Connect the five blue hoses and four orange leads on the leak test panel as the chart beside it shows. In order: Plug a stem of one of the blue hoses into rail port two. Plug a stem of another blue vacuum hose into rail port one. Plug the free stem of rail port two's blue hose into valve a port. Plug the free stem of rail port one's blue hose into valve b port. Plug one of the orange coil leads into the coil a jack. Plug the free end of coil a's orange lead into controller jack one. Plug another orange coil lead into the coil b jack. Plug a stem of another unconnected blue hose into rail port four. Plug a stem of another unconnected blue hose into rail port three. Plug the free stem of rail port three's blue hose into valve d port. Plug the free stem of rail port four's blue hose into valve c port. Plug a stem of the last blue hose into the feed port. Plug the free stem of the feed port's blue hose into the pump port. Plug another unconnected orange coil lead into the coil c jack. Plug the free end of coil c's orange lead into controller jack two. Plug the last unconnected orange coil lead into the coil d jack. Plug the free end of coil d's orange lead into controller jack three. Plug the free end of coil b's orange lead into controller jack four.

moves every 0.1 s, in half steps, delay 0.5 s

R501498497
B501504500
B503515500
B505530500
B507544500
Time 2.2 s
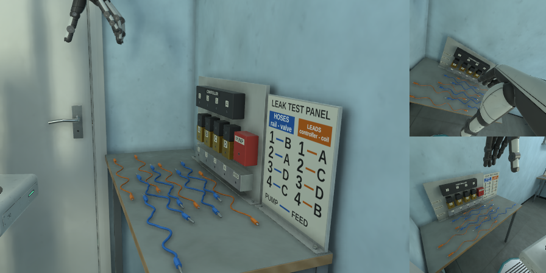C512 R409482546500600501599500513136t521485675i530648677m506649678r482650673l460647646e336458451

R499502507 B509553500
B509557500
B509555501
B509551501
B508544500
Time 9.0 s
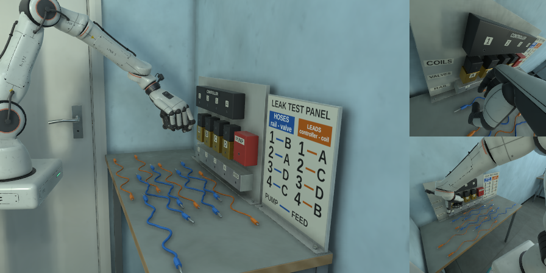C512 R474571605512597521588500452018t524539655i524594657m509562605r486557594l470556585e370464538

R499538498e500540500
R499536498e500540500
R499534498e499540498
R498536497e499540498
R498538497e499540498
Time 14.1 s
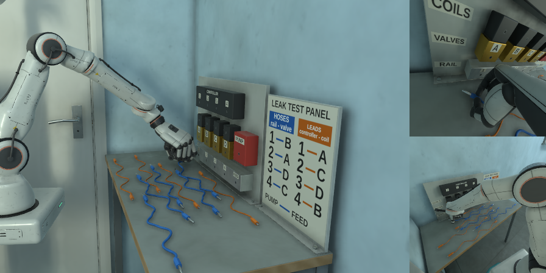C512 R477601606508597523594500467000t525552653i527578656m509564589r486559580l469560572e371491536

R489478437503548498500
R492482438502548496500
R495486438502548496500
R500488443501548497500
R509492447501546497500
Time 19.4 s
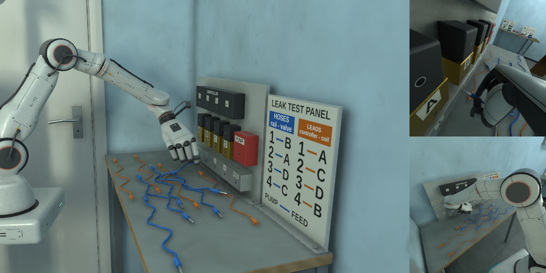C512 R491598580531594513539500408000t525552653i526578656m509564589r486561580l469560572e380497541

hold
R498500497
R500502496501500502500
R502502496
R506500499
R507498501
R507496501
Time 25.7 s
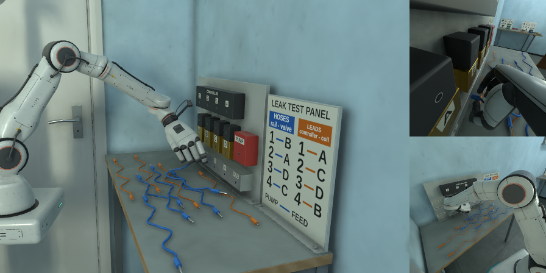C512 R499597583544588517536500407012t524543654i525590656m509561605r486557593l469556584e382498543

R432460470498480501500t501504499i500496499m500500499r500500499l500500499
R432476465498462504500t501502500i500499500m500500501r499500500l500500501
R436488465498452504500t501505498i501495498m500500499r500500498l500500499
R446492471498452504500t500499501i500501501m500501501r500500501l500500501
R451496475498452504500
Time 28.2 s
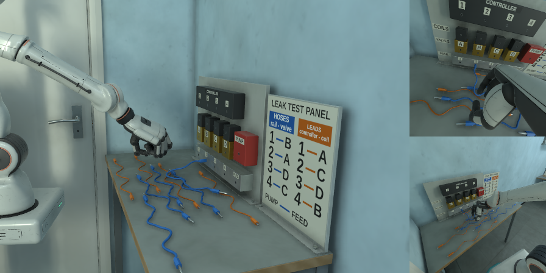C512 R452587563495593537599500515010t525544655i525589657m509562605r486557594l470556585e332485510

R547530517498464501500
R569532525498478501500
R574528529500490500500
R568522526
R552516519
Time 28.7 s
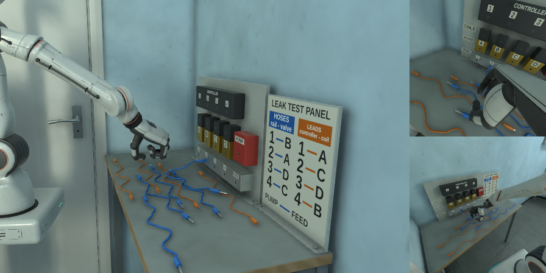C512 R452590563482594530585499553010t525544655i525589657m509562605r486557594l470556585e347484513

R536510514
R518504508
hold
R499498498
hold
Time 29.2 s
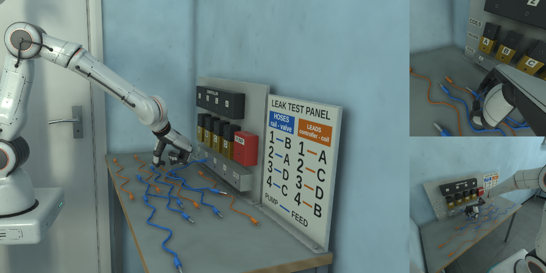C512 R469598570477594527578501563010t525544655i525589657m509562605r486557594l470556585e372488516

hold
R499506505
R497520515
R497532520499502498500
R498536517
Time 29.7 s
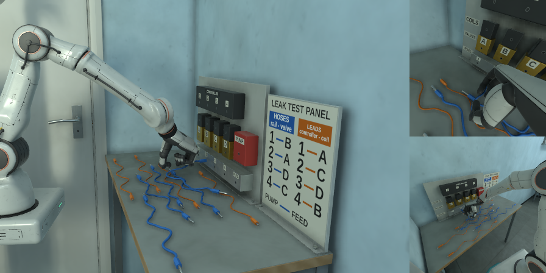C512 R472598571478594527578500562010t525544655i525589657m509562605r486557594l470556585e374489517

R497528511
R496520505
R496516500
R496512500t499503501i500497500
Rt499499501i500495500
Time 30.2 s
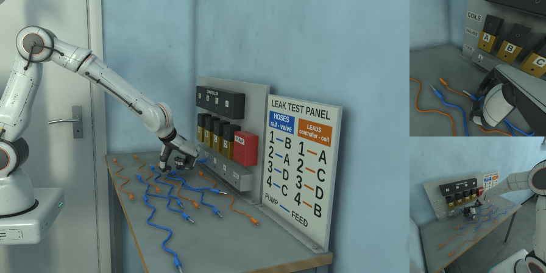C512 R472605575479594527579500561010t525544655i525589657m509562605r486557594l470556585e377490518

hold
Rt499499501i500499499
Rt500503500i501497498m500499498r500500498l500500498
Rm500500497r500501497l500500497
Rm500500497r500501497
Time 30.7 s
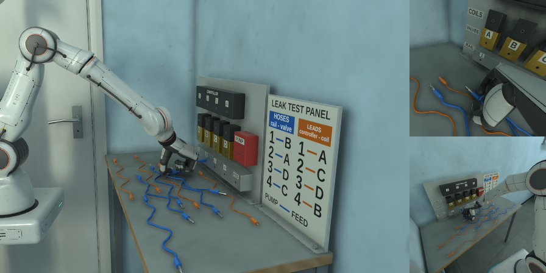C512 R472606575480594527579499561008t525546653i525587657m509562606r486557594l470556585e378490519

Rm500500497
Ri500498500r500500499l500500499
Rt500501501r500500499
Ri500498500
Rt500501501
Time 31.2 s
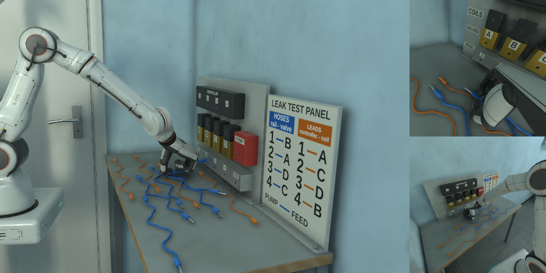C512 R472606575480594527579499561004t525548652i526584655m509562603r486558591l470556582e378491519

Ri500498500
Rt500501501
hold
hold
Rt500501501
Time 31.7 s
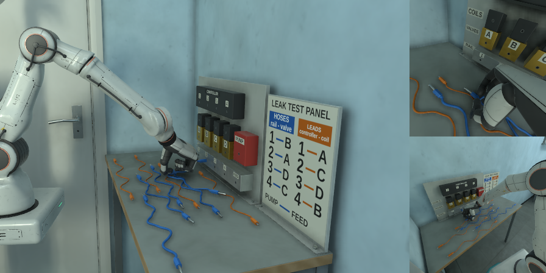C512 R472606575480594527579499561003t525548652i526583655m509562601r486558590l469556581e378491519

hold
Ri500498500
hold
Rt500502501
Rt500503501i500498500m500500499r500500499
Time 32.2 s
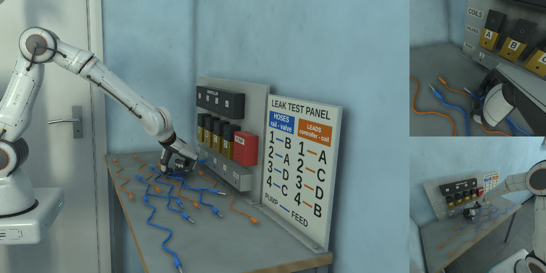C512 R472606575480594527579499561002t525549652i526583655m509562601r486558590l469556581e378491519

Ri500497500l501501499
Rt500503500r500500499
Rt500503500i501496499m500500499r500500499
Rt500503500r499501499l500500499
Rt499502501i500498500r499501499
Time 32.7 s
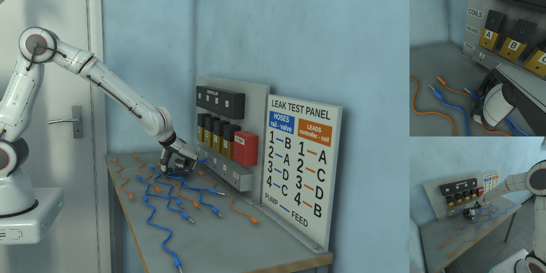C512 R472606575480594527579499561001t525550652i526581655m509562601r486558590l469556581e377490519

Ri500499501
Rt499499503i500498500
Rt499500503
Ri500497500r500500499
Rt500500503m499500499
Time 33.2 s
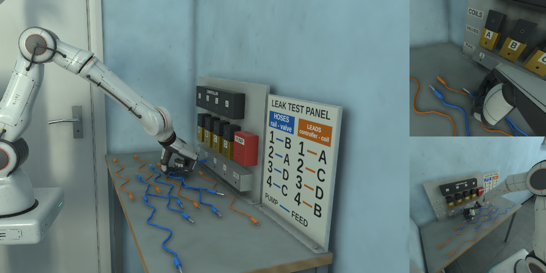C512 R472606575480594527579499561000t526556649i527577653m509562599r486558589l470557580e377490519

Rt500501503i501496499l501500499
Rt500502502i501495498m500500499
Rt500502502i501494498r500500499
Rt501503501m500500499
Ri501493497l500500499
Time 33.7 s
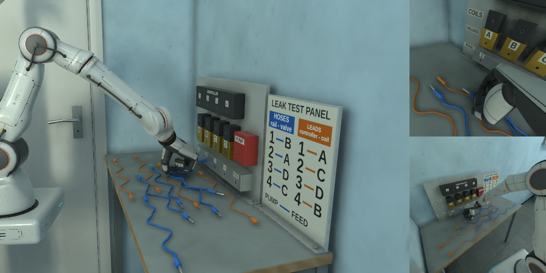C512 R472606575480594527579499561000t525558649i527576654m509562599r486558588l469557580e377491519

Rt501504501i501492497r500501499
R494510501t501502501i501494497
R494502501t500496503i500502500m500500503r500500503l501500502
R491496500498502501500t499488504i498510501m500498505r500499506l500500504
R488490500496508498500t500486505i498513502m500498505r500499507
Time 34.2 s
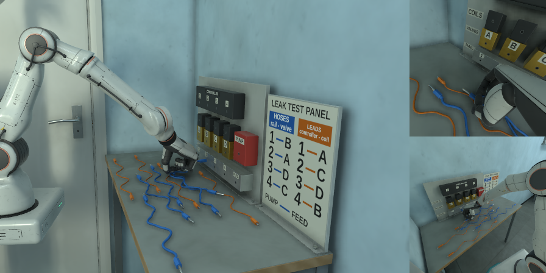C512 R473606575480594527579499561000t525559649i527575654m509562598r486558587l470557579e378491519

R487482501494514494500t500486505m500500504r500500503l500500502
R485474502492520493500t500493502m500501503r500500502l501500502
R484474500490522494500t500498500m500502503
R487480501493516495500t500501500l501499502
R491488500496508498500
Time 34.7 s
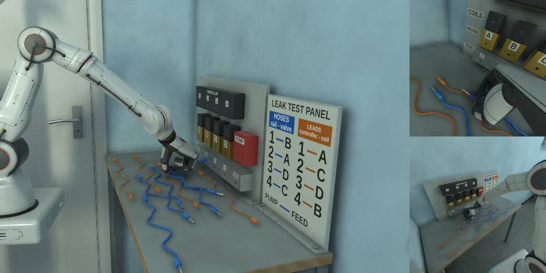C512 R472605575480594527580500560000t524554651i526581655m509560601r486558591l469556581e376490519

R497494499497502499500
hold
hold
R497500499500500500500
hold
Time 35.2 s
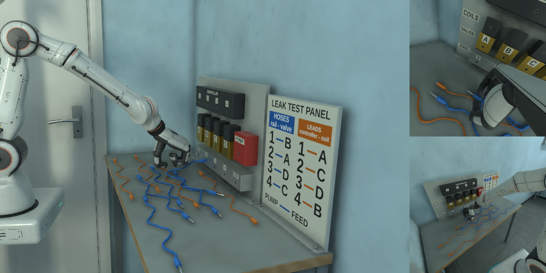C512 R469600576489597523589499546010t524544655i525589657m509562606r486557594l470556584e364486518

R499498498
R503500501500506500500
R508506502500516500500
R512514505500522500500
R513522506500524500500
R510524506500520500500
R506520503499510498500
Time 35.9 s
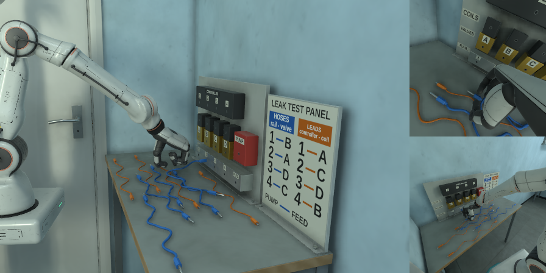C512 R469600576489597522589500545009t525545655i525589657m509562606r486557594l470555585e363486518

R506512499
R506506499
R508502498
R511502496
R513502495i499501500
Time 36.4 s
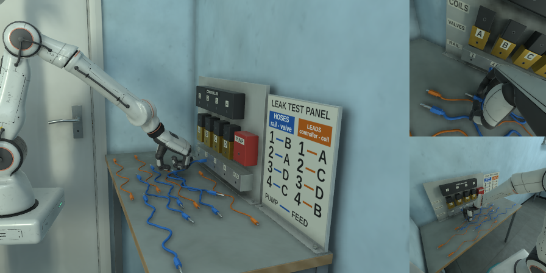C512 R472605578493597524596500528009t525545655i525589657m509562606r486557594l470555585e366487520

R516502496
R514504497i499504501
hold
R504502495i499506501
R501502497i498507501
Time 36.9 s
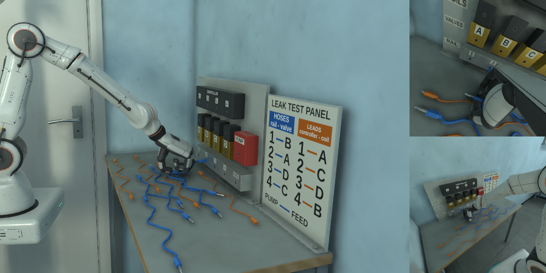C512 R474606578494597523596499528008t525545655i526586656m509562606r486557594l470555585e368487521

R499502498t500506500i500497501
R501502497
Rt500505500i501496501
Rt500504500i501495500
Rt500498500i500495500
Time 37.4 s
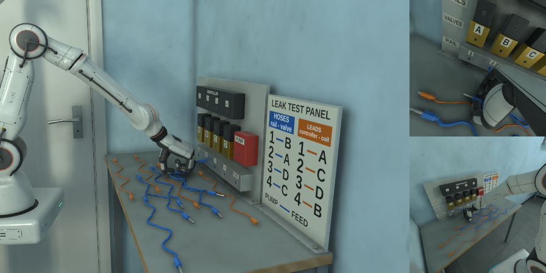C512 R475607577495597523596498528008t525545655i526585656m509562606r486557594l470555585e368488521

Ri500495500
Ri500494500
Ri501494499
Ri501494499
Rt500507498i501494497m500500499r500500499
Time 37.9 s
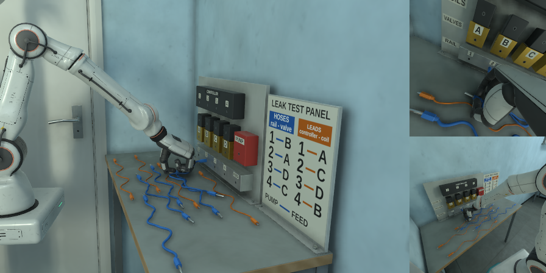C512 R476607577495597523596498528000t525552655i526580657m509562606r486557594l470555585e368488521

Rt502519492i503485490m500500496r500500496l500501497
Rt503528486i505477483m500499495l501500496
Rt504531483i506473480m500500495r500500496l501501496
Rm500500495r500500496l501501496
Rm500500496r500500496
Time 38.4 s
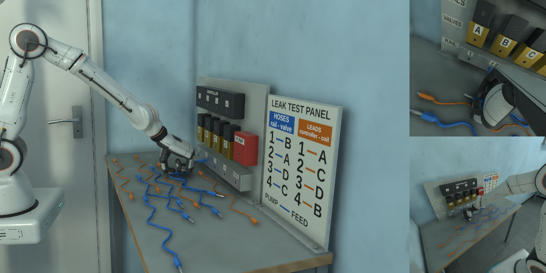C512 R476607577495597523596498528000t525548655i527575658m509562606r486557594l470555585e368488521

Rt504530482i506472479m500500496r500501496l500501497
Rm500500496r500501496l500501497
Rm500500496r500501496l500501497
Rm500500496r499501496l500501497
Rm500501496r499501497l500501497
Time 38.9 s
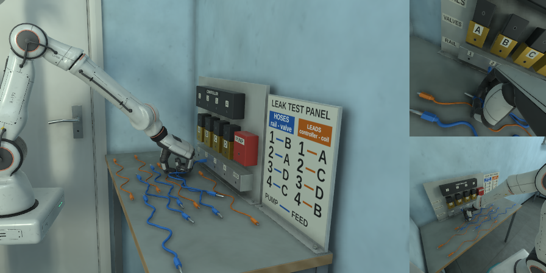C512 R476607577495597523596499528000t525551656i527575658m509562598r486557588l470557579e369488521

hold
Rm500502498r500502498
hold
hold
hold
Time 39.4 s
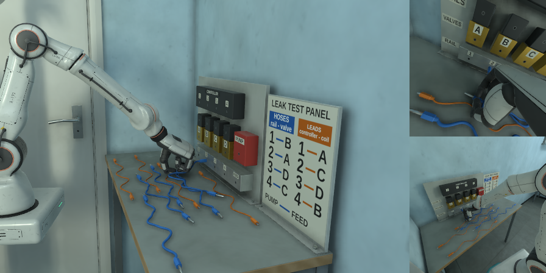C512 R476607577495597523596499528000t525551656i527575658m509562592r486559582l469559574e369488521

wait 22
R496500505
R492494514
R488496528
R485502538
R488508532
R494506517i506473479r499501499
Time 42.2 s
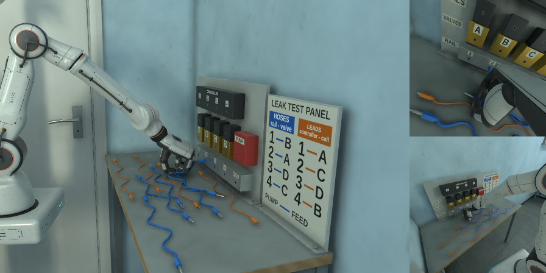C512 R476607578495597524596499528000t525551656i527575658m509564589r486560580l469559572e368488521

R498502504t502522488i504481486m500500503r500500502l501499502
Rt501507495i501499494m500499505r500499505l501499505
Rt500496499i499511498m499498513r500497512l502496508
Rt499494500i498513500m500499508l501498509
Rt499492501i498512501m500500504r500499508l500499506
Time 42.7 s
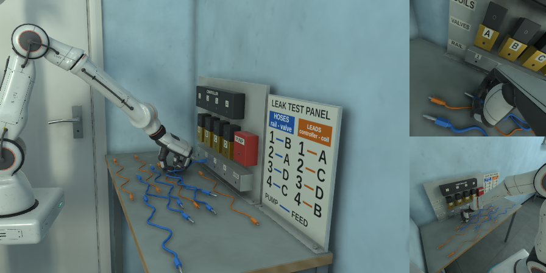C512 R473607585494597523596499528000t525551656i527575658m509564589r486560580l469559572e368488523

Rt500496501i499505501m500500503r500500506l500500503
Rt500498500i499500500m500500503r500500505l500500502
R499498498i500498500m500500503r499500504
R499500494m500500503
R499500487i500499500
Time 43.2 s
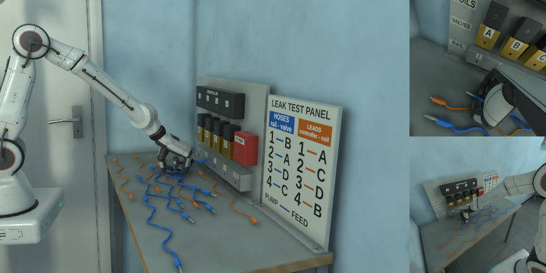C512 R473608585494597523596500528008t524546654i525588656m509563600r486557592l470556583e369488523

Rr500501500
Rr500500499
Rt500501501r500500498
Rt500505500i501495500r500500497
hold
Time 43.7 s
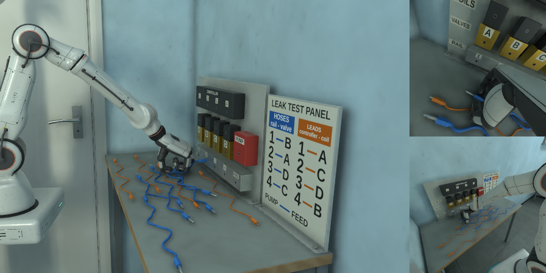C512 R473608584494597523596500528010t525544654i525589656m509562605r485557597l470556585e368488523

Rt500504500i501495500
Rt500503500i500495500
Ri500495500
Rt499503500i500495500
Rt500504500i500499500
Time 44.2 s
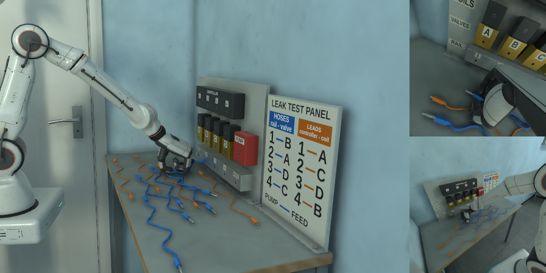C512 R473608584494597523596500528004t525548654i526585657m509562605r485557595l470556585e368488522

Rt500503498i501495497m500500499r500500499l501500499
Rt500504498i501495497m500500498r500500497l501500498
Rm500500497
Rr500500497l500500498
Rm500500498
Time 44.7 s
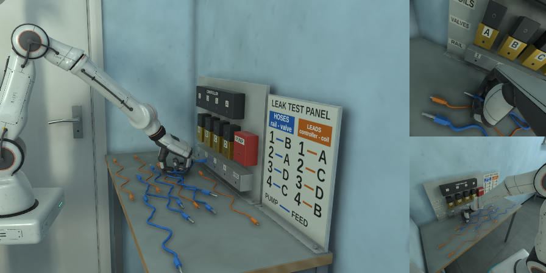C512 R473608584494597523596500528000t524551655i526580658m509562605r485557594l470556585e368488522

Rr500501498
hold
R497500499
R496492498
R493484495501500502500
R475476489
